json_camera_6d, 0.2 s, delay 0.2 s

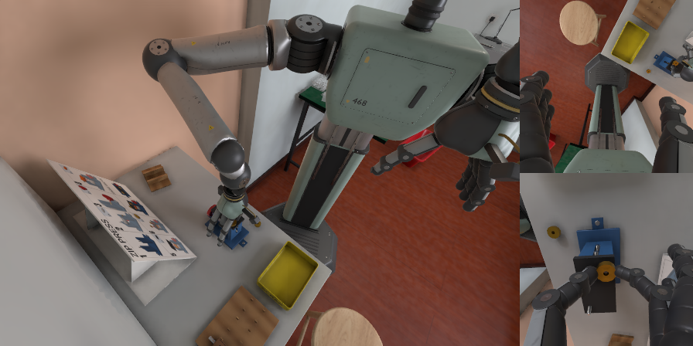R -87 152 771, -11 65 76, -63 54 -56, 18, tips 0 -19 145, 23 78 145, 0 17 146, -23 78 145. L 279 13 414, -12 64 76, -95 -29 9, 126, tips 0 76 145, 23 -74 147, 0 -74 147, -23 -74 147. Base. Camera 1560, 13 -64 -75
{"right": {"position": [-0.087, 0.152, 0.771], "rotation": [0.767, 0.540, -0.347, -0.632, 0.540, -0.556], "gripper": 0.018, "thumb": [0.000, -0.019, 0.145], "index": [0.023, 0.078, 0.145], "middle": [0.000, 0.017, 0.146], "ring": [-0.023, 0.078, 0.145]}, "left": {"position": [0.279, 0.013, 0.414], "rotation": [-0.275, 0.709, -0.649, -0.953, -0.289, 0.089], "gripper": 0.126, "thumb": [0.000, 0.076, 0.145], "index": [0.023, -0.074, 0.147], "middle": [0.000, -0.074, 0.147], "ring": [-0.023, -0.074, 0.147]}, "base": [0.000, 0.000, 0.000]}

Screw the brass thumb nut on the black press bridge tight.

{"right": {"position": [-0.086, 0.151, 0.771], "rotation": [0.934, 0.329, -0.137, -0.337, 0.689, -0.642], "gripper": 0.022, "thumb": [0.000, -0.021, 0.145], "index": [0.023, 0.078, 0.145], "middle": [0.000, 0.019, 0.147], "ring": [-0.023, 0.078, 0.145]}, "left": {"position": [0.279, 0.013, 0.414], "rotation": [-0.275, 0.710, -0.648, -0.953, -0.289, 0.089], "gripper": 0.126, "thumb": [0.000, 0.076, 0.145], "index": [0.023, -0.074, 0.147], "middle": [0.000, -0.074, 0.147], "ring": [-0.023, -0.074, 0.147]}, "base": [0.000, 0.000, 0.000]}
